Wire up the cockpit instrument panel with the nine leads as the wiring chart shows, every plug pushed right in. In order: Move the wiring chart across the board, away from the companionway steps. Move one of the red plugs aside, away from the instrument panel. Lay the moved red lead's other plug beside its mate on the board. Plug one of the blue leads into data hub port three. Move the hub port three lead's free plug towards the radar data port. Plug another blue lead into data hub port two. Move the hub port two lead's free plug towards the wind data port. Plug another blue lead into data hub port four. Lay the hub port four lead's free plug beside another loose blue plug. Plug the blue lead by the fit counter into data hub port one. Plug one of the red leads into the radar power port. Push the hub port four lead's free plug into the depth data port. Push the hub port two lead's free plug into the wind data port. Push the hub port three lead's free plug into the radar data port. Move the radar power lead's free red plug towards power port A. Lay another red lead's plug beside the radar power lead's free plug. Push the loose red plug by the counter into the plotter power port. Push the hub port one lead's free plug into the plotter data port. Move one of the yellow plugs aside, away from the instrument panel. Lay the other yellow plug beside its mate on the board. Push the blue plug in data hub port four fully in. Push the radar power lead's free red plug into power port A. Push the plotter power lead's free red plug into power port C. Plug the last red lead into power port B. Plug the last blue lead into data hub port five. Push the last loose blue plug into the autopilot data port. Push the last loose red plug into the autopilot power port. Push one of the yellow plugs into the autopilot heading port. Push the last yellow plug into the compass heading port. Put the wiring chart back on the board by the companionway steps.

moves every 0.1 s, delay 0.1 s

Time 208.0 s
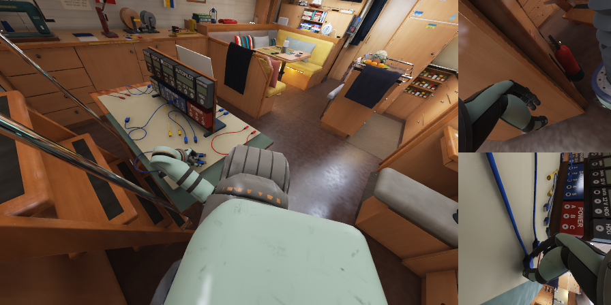C546 R482634361567574509487499599011t511522604i516555606m506537558e517627304 L457718153500600501590500457023t512478604i518443605m504443605e510610129 E425544

Rm500500502
R500500500i498504500
Rt501501500i498504500m500500501
Rt501506499i500497500
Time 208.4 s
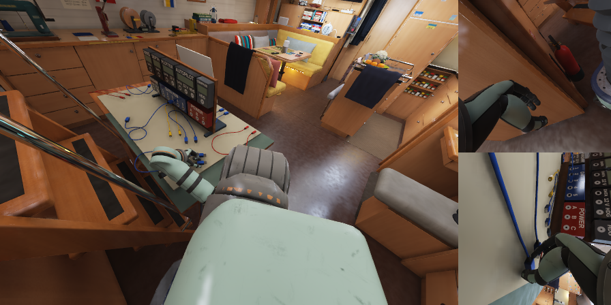C546 R482634360567574509487500599015t512521604i512561605m506537562e517627303 L457717153500600501590500457023t512478604i518443605m504443605e510610128 E425544

Rt502510498i502491499m500500498
Rt502515496i502486497m500500497
Ri502488498
Rt500504499i500496499m500500497
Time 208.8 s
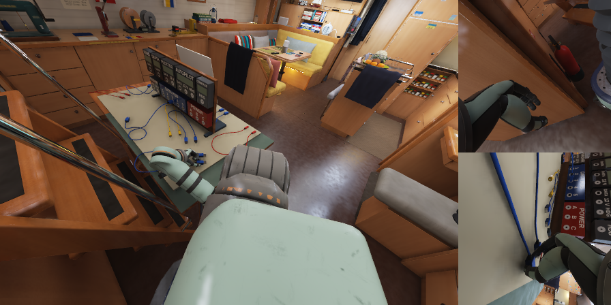C546 R482634360566574509487500599004t513529603i513554604m506537560e517627303 L457718153500600501590500457023t512478604i518443605m504443605e510610128 E425544

Rt500501500i500499500
Rt500502500i500498500m500500497
hold
Rt501505499i501495499m500500497
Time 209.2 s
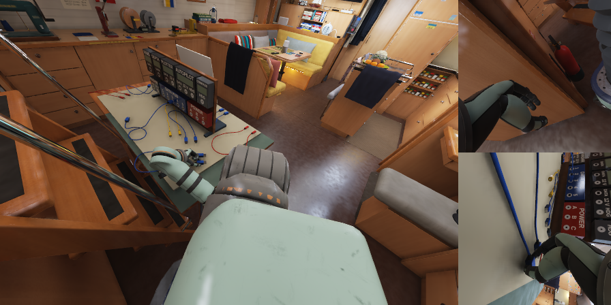C546 R481634360567574509487500599004t513529603i513554604m506537557e517627303 L457718153500600501590500457023t512478604i518443605m504443605e510610128 E425544

Rt501506499i501494499
R501499500t501507499m500500498
R501496500t501507498i501493498m500501498
R501492500t501508498i501492498
R500487500t501509497i501490497
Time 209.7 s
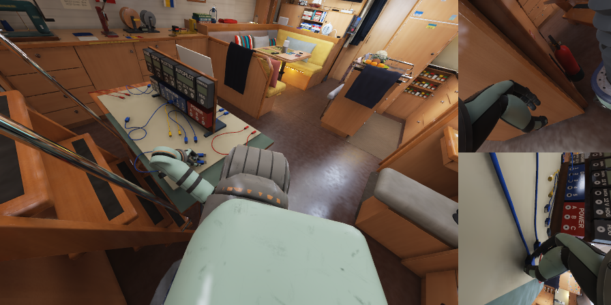C546 R482634360567574509487500599003t513530604i513554605m506537554e517627303 L457718153500600501590500457023t512478604i518443605m504443605e510610128 E425544

R500484500
R501484500
R501487500
hold
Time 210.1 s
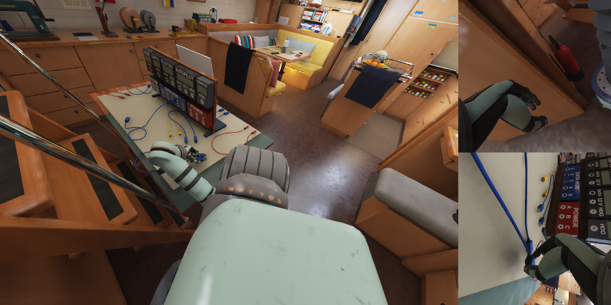C546 R482629360566574509487500599003t513530604i513554604m506538553e514627303 L457718153500600501590500457023t512478604i518443605m504443605e510610128 E425544

hold
hold
R495494502500499500500
R489487504
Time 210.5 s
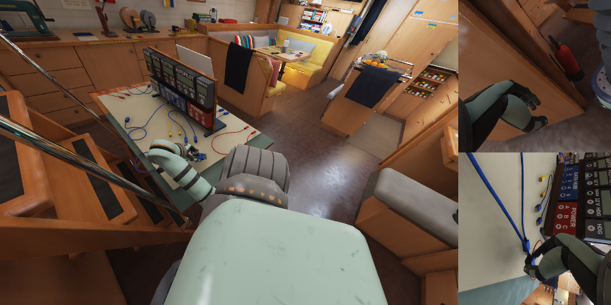C546 R482627360566574509487500599003t513530604i513554604m506538553e513627303 L457718153500600501590500457023t512478604i518443605m504443605e510610128 E425544

R482480508500499500500
R476473512500498500500
R473468516500497500500
R472466519500497500500
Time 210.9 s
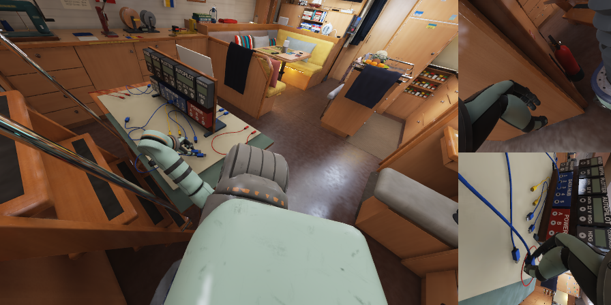C546 R474618364566574510485500599003t513530604i513554604m506538553e502625307 L457718153500600501590500457023t512478604i518443605m504443605e510610128 E425544

R473465521501497500500e460481517
R476464523501497500500t500511496i502488496e461479514
R480465526500497500500t500513496i502487496e465477515
R484467528500497501500t501513495e473476519
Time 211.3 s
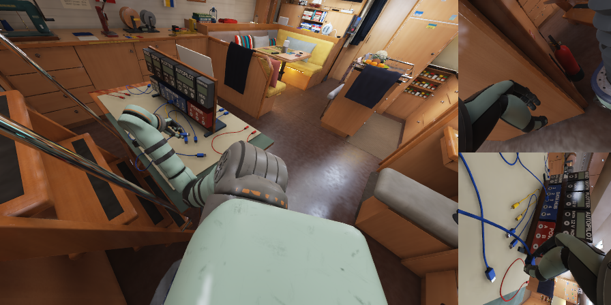C546 R462604373566574513481500598003t513530604i513554604m506538553e484616314 L457718153500600500590500457023t512478604i518443605m504443605e511610128 E425544

R492470533501497501500
R501473537501497500500
R507477538501497500500
R510480535501497501500
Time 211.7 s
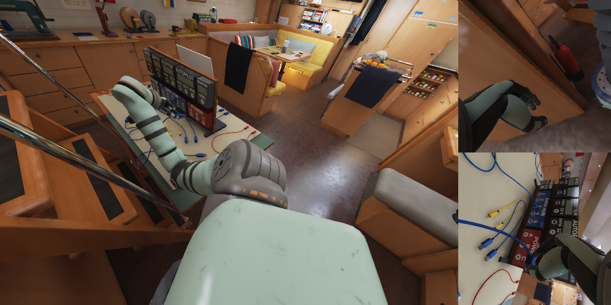C546 R458591388566574515477501597003t512530603i513554605m506538553e476606325 L458718153500600501590500457023t512478604i518443605m504443605e511610128 E425544

R509485527501497501500
R506490517
R503494508
hold
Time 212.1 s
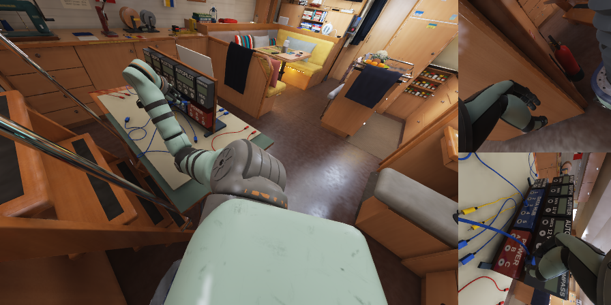C546 R460585400565574517474500597003t512530603i513554605m506538553e478600334 L457718153500600500590500457023t512478604i518443605m504443605e510610128 E425544

R501498500
hold
hold
hold
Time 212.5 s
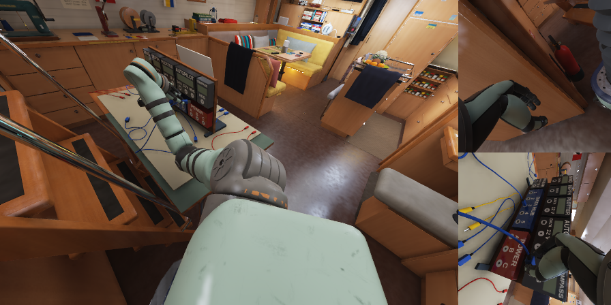C546 R461584401564574517474500597003t512530603i513554605m506538553e479599335 L457718153500600500590500457023t512478604i518443605m504443605e511610128 E425544

R502498499
hold
hold
hold
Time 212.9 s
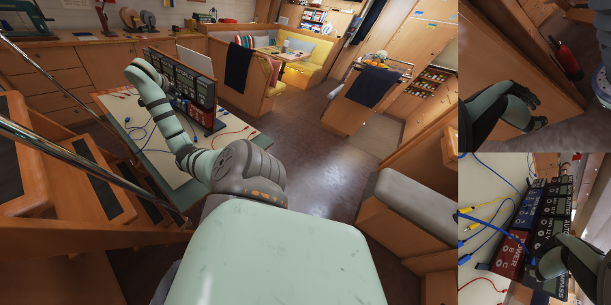C546 R461584401564574518474500597003t512530603i513554605m506538553e479599335 L457718153500600500590500457023t512478604i518443605m504443605e511610128 E425544

hold
B500499501
B498494511
B496485526
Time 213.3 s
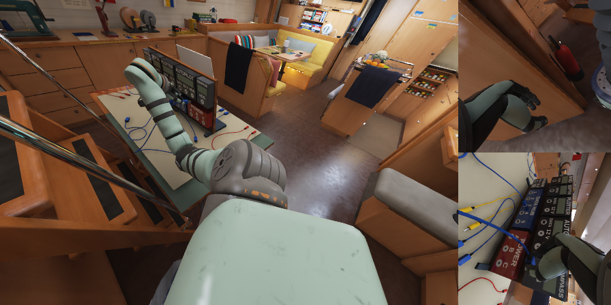C546 R461584401564574518474500597003t512530603i513554605m506538553e479599335 L457718153500600501590500457023t512478604i518443605m504443605e511610128 E425544

R503500501 B495476541
B494470553
B493464562
B492461567
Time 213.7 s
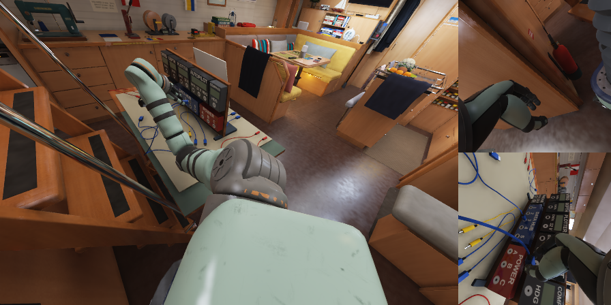C546 R461584401564574518474499597003t512530603i513554605m506538553e478600337 L458718154500600501590500457023t512478604i518443605m504443605e514610131 E425544

B492461567
B493463563
B494468556
B495475545
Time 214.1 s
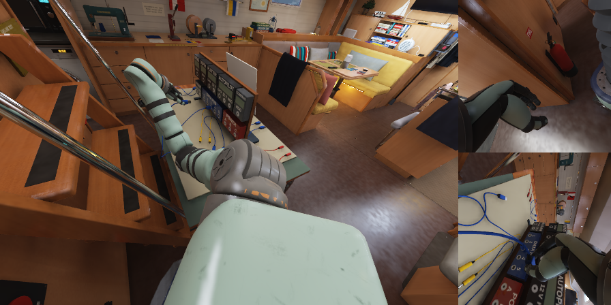C546 R461584400564575517474500597003t512530603i513554605m506538553e478600335 L457717153500600500590500457023t512478604i518443605m504443605e510610128 E425544

B496483530
B498492514
hold
hold
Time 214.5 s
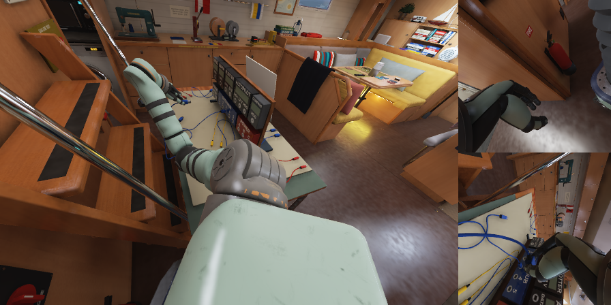C546 R461585400564575517474500597003t512531603i513554605m506538553e478599333 L457717152500600500590500457023t512478604i518443605m504443605e510610127 E425544

hold
hold
hold
hold
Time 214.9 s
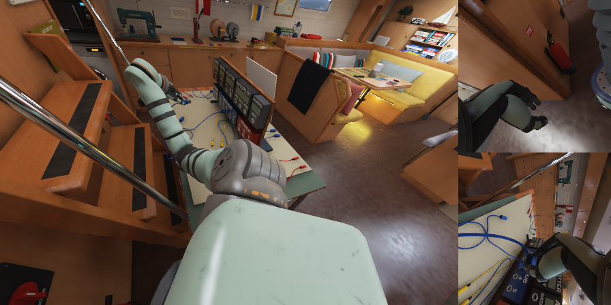C546 R461584400565574518474500597003t512531603i513554605m506538553e479600335 L457718153500600501590500457023t512478604i518443605m504443605e511610128 E425544

hold
hold
hold
hold
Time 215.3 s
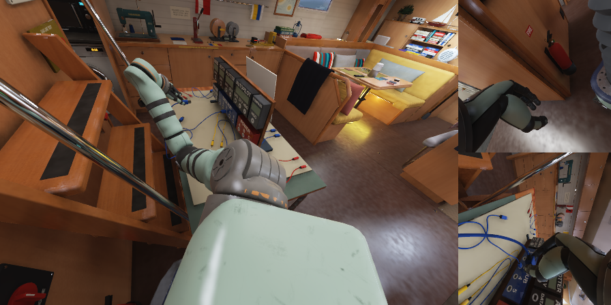C546 R461584400564574518474500597003t512531603i513554605m506538553e479600335 L457718153500600500590500457023t512478604i518443605m504443605e511610128 E425544

L501500500
R501497500e497502501 L501503500e500504500
Re494505503 L501506499e500507500
Re493507503 L501509499e500510500
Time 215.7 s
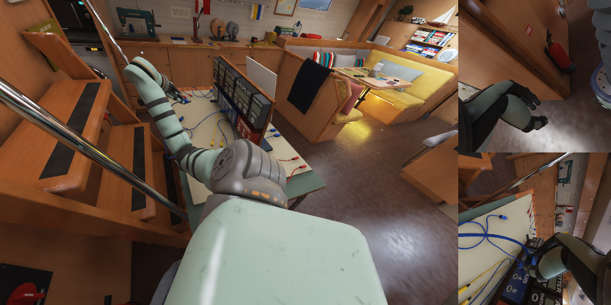C546 R461583400564574518474500597003t512531603i513554605m506538553e479599335 L458718153500600500590500457023t512478604i518443605m504443605e511610128 E425544

R501497499e491508504 L501511500e499511500
Re490509504 L501513500e499514500
Re488510505 L500515500500500500500e499516501
Re487510506 L500517500e499517501
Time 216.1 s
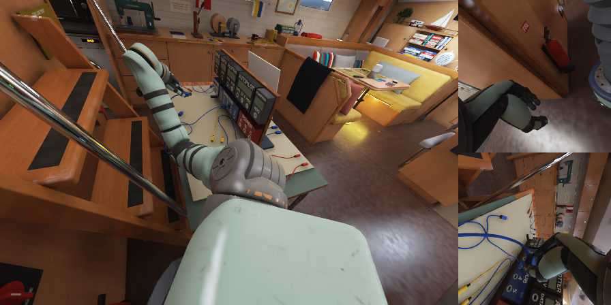C546 R465576399564575517474500597003t512531603i513554605m506538553e479596336 L462717152500600500590500457023t512478604i518443605m504443605e514608127 E425544

Re486510507 L501518499e498518501
Re485510507 L501519499500500500500e498519501
Re485510507 L500520500e498520501
R502497499e484510508 L500520500e498520502
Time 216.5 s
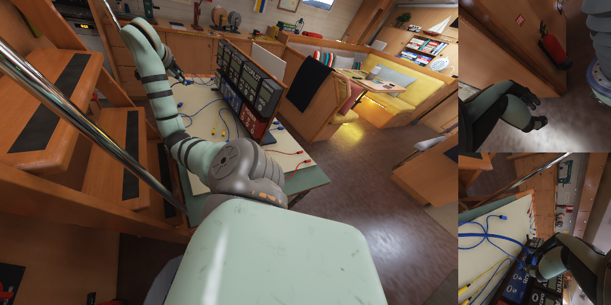C546 R471566398564575517474500597003t512531603i513554605m506538553e478590337 L467716150501600500590499457023t512478604i518443605m504443605e518606126 E425544

Re484509508 L501519500e498520501
Re485508508 L501519500e498519501
Re485508508 L500518499e498519501
R501498499e485508508 L500517499e498518501
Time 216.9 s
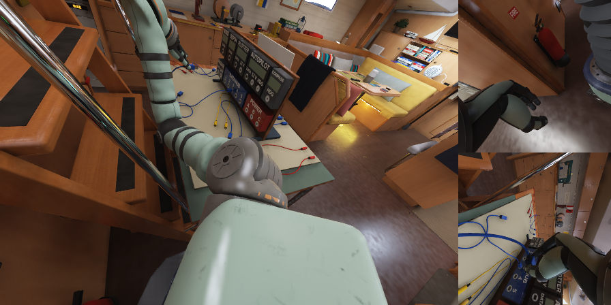C547 R478554396564575517474500597003t512531603i513554605m506538553e478583339 L474714148501600500590499457023t512478604i518443605m504443605e524604125 E425544

Re487507507 L500515500e498516501
R501499500e489505506 L499513500e498514501
Re492505505 L500511500e498512501
Re493504504 L500509500e498510501
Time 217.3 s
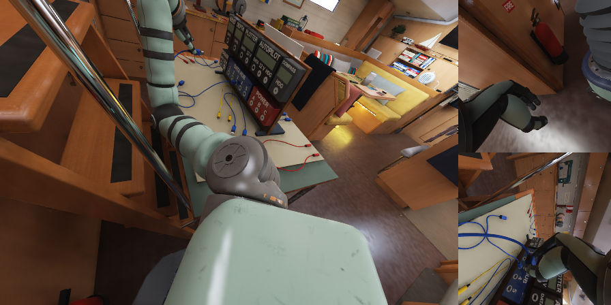C546 R485545395564575517475500597003t512531603i513554605m506538553e479576340 L479711147501600500590499456023t512478604i518443605m504443605e529601123 E425544

R501499499 L500506500e499508501
R501500499 L500504500
Rt503512496i502486495 L500501500500500501500
hold
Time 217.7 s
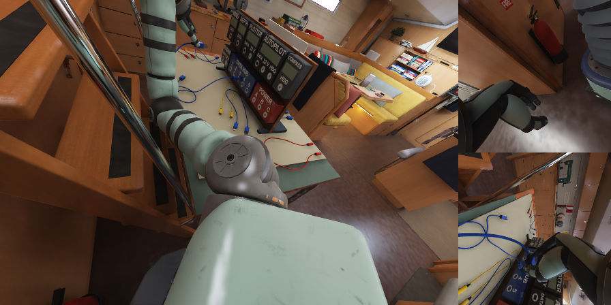C546 R487541394565575517475500597003t512531603i513554605m506538553e479573341 L481710146500600500590500456023t512478604i518443605m504443605e530600123 E425544

hold
hold
hold
hold
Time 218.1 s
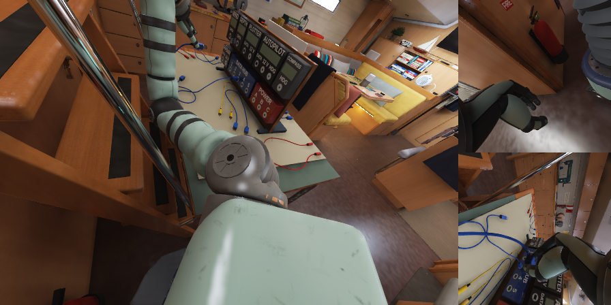C546 R487542394565574517475500597003t514530604i513553604m506538553e479573341 L481710146500600500590500456023t512478604i518443605m504443605e530601123 E425544

E500488
E500465
E500442
E500434
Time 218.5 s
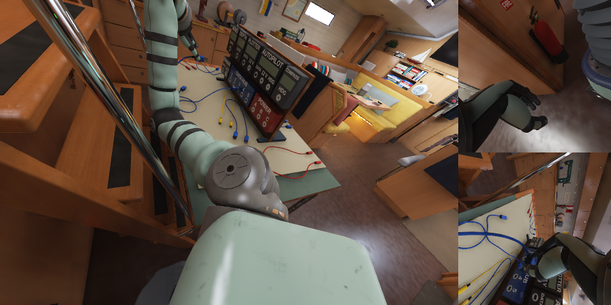C542 R488543393565574517475500597003t514530604i513553604m506538553e479575340 L481711145500600500590500456023t512478604i518443605m504443605e531602122 E425540

Rt500513496 E500449
hold
hold
hold
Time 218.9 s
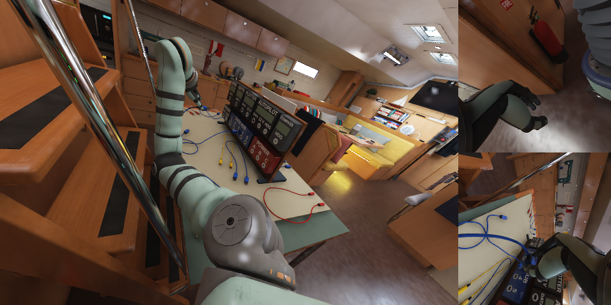C531 R489547391565574517475500597003t513530604i513553604m506538553e481579338 L482716144500600500590500456023t512478604i518443605m504443605e532607120 E425528

hold
hold
hold
R503502505
R506506512500499500500e506505504
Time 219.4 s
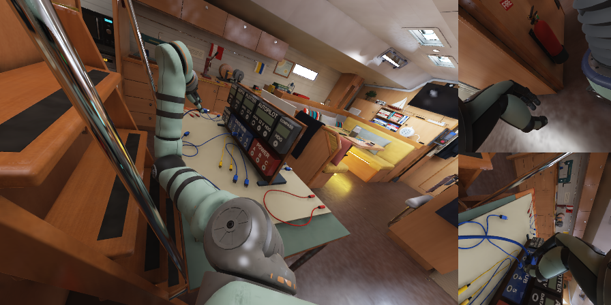C531 R489548391565574517475500597003t512530604i513553604m506538553e481580338 L482716144500600500590500456023t512478604i518443605m504443605e532607120 E425527

R509511522500498500500e510507505
R512516530500497500500e518509509
R515519536500497500500
R516522539501497500500
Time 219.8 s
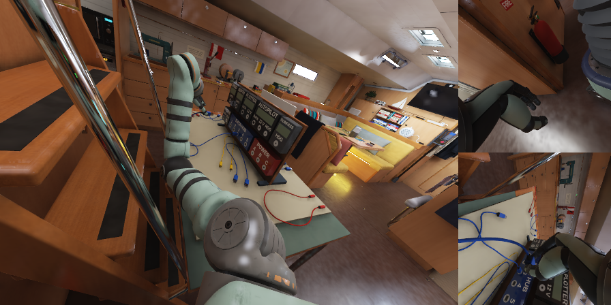C531 R493554402564574518472501596003t512530604i513553604m506538553e486582341 L483716143500600500590500456023t512478604i518443605m504443605e532606120 E425527

R516522540501497501500
R516521540501496501500
R516521539501496500500
R516522539501496500500t502514495i502487496
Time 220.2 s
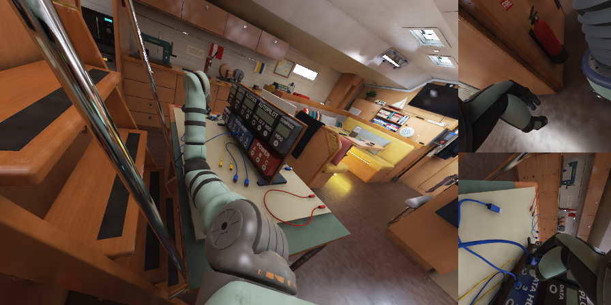C531 R500564420564574521469500595003t512530604i513553604m506538553e500584347 L483715143500600500590500456023t512478604i518443605m504443605e532606120 E425527

R516522538501496501500e533495511
R517521535501497501500
R520519529501497500500
R521518522
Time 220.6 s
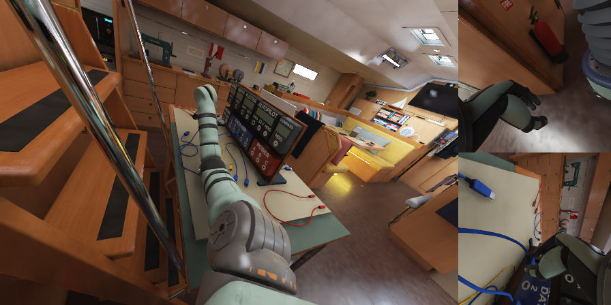C531 R507575437563574523465501594003t512530604i513553605m506538553e513582351 L482716143500600500590500456023t512478604i518443605m504443605e532607120 E425527

R521514515
R521511509
R518506506
R515501504
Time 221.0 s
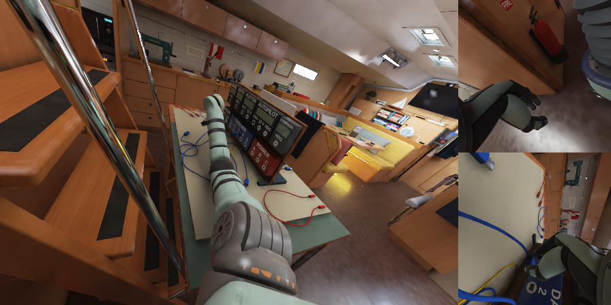C531 R516581443563574524464500593003t512530604i513553605m506538553e521582352 L482716143500600500590500456023t512478604i518443605m504443605e532607120 E425527

R511498502
R507498501
hold
hold
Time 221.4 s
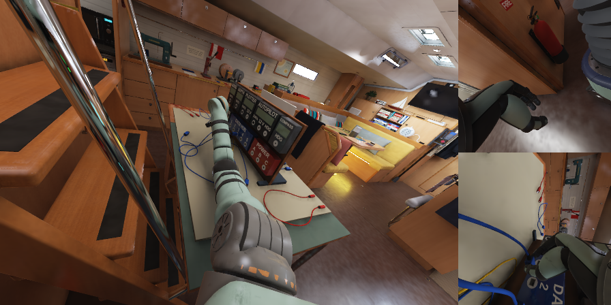C531 R520582445562574525463500593003t512530604i513553605m506538553e524582352 L482716143500600500590500456023t512478604i518443605m504443605e532607120 E425527

hold
hold
R501498499
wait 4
R500498499
hold
R500497498
hold
hold
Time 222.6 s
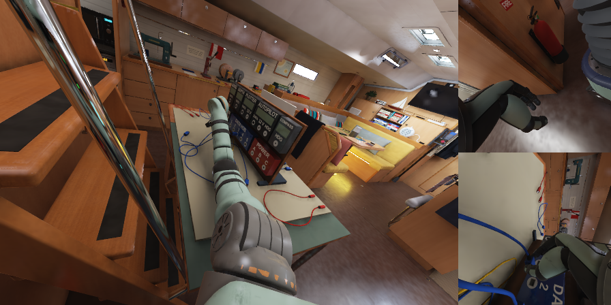C531 R520581445563574525463500593003t512530604i513553605m506538553e524582352 L482716143500600500590500456023t512478604i518443605m504443605e532607120 E425527

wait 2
R502498499
R504497499500502501500
R507497500501504502500
R509497500501504503500
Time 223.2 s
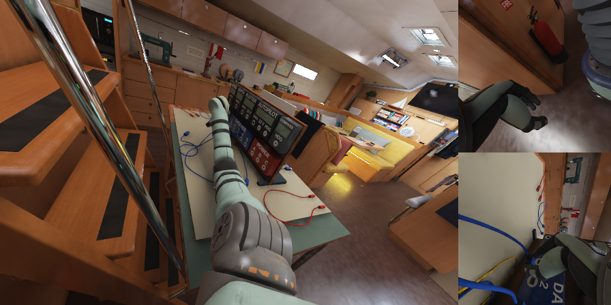C531 R521581445562575523465500594003t512530604i513553605m506538553e524581353 L482716143500600500590500456023t512478604i518443605m504443605e532607120 E425527

R508497499501503502500
R505497499501502501500
R503497499500501501500
hold
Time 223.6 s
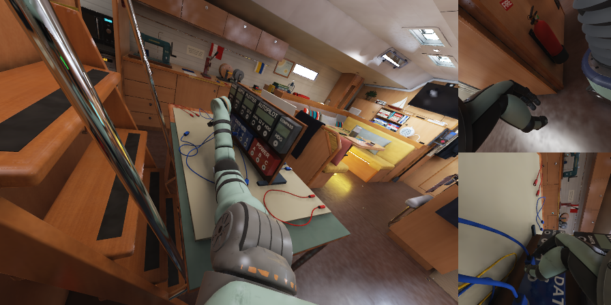C531 R523581445561576522469498595003t512530604i513553605m506538553e524581353 L482716143500600500590500456023t512478604i518443605m504443605e532607120 E425527

hold
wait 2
R502498499t503515494i502486495
R503498500
R505498500
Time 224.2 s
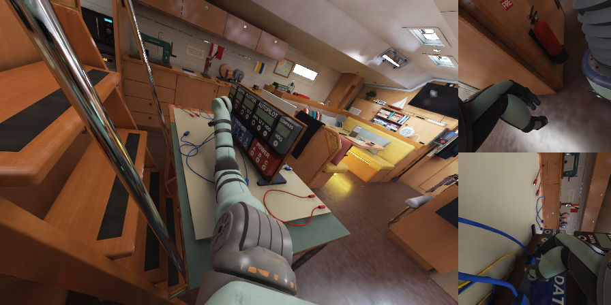C531 R524581445561576521469498595003t512530604i513553605m506538553e525581353 L482716143500600500590500456023t512478604i518443605m504443605e532607120 E425527

R506498500
R505498500
R505498500
R504498500
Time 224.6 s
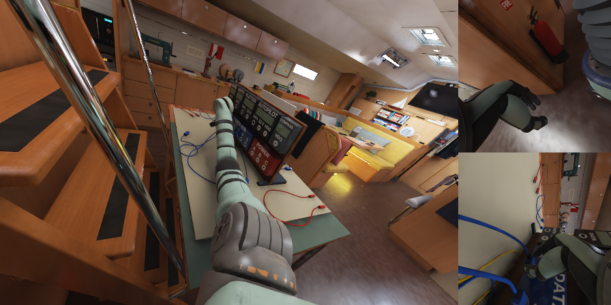C531 R526581446561576521469498595003t513530604i513553605m506538553e526581353 L482716143500600500590500456023t512478604i518443605m504443605e532607120 E425527

R504498500
hold
hold
hold
